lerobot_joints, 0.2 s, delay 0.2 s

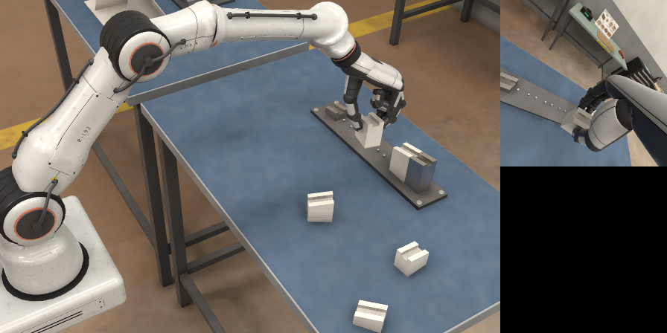R joints 0 38 68 -34 49 9, 837 -41 143, -5 -14 -99, 98 -22 -2, 34, tips 21 38 176, 34 93 178, 9 94 178, -15 61 80, -31 60 72. Torso joints 537. Base. Camera -10 -939 1050, 38 65 -66, 86 -51 0
{"j1.pos": -0.3, "j2.pos": 38.0, "j3.pos": 67.7, "j4.pos": -34.5, "j5.pos": 49.1, "j6.pos": 9.2, "grip.pos": 25, "thumb_x.pos": 20.9, "thumb_y.pos": 37.7, "thumb_z.pos": 176.1, "index_x.pos": 34.1, "index_y.pos": 93.3, "index_z.pos": 178.0, "middle_x.pos": 8.8, "middle_y.pos": 93.5, "middle_z.pos": 177.6, "ring_x.pos": -14.5, "ring_y.pos": 60.8, "ring_z.pos": 79.7, "little_x.pos": -31.2, "little_y.pos": 59.6, "little_z.pos": 72.1, "t1.pos": 536.6, "forward.pos": 0.0, "left.pos": 0.0, "turn_left.pos": 0.0}

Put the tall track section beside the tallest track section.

{"j1.pos": 3.0, "j2.pos": 48.8, "j3.pos": 55.7, "j4.pos": -19.8, "j5.pos": 44.7, "j6.pos": -11.6, "grip.pos": 14, "thumb_x.pos": 22.9, "thumb_y.pos": 59.1, "thumb_z.pos": 170.2, "index_x.pos": 32.3, "index_y.pos": 81.7, "index_z.pos": 174.7, "middle_x.pos": 8.3, "middle_y.pos": 83.1, "middle_z.pos": 173.7, "ring_x.pos": -14.8, "ring_y.pos": 60.9, "ring_z.pos": 79.6, "little_x.pos": -30.4, "little_y.pos": 59.2, "little_z.pos": 72.4, "t1.pos": 536.7, "forward.pos": 0.0, "left.pos": 0.0, "turn_left.pos": 0.0}
